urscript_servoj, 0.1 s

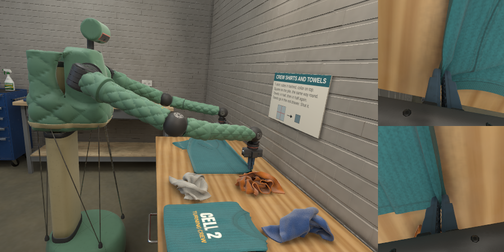R joints 68 27 -71 49 -111 81 -69, 1033 -315 838, 3 0 -100, 100 -1 3, 4. L joints 67 26 -68 48 67 -82 -72, 1036 321 839, 3 0 -100, -100 1 -3, 4. Torso joints 755. Base. Camera 443 -1503 1387, 16 96 -24, 99 -15 7
servoj([1.1891, 0.4641, -1.2457, 0.8512, -1.9339, 1.4148, -1.2076]) # right
rq_move(245) # right
servoj([1.1718, 0.4534, -1.1870, 0.8311, 1.1634, -1.4334, -1.2504]) # left
rq_move(245) # left
set_torso([0.755])
set_base([0.000, 0.000, 0.0000])

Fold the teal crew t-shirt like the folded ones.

servoj([1.1943, 0.4285, -1.2499, 0.7781, -1.9287, 1.4160, -1.2421]) # right
rq_move(240) # right
servoj([1.1810, 0.4137, -1.1913, 0.7471, 1.1640, -1.4384, -1.2896]) # left
rq_move(240) # left
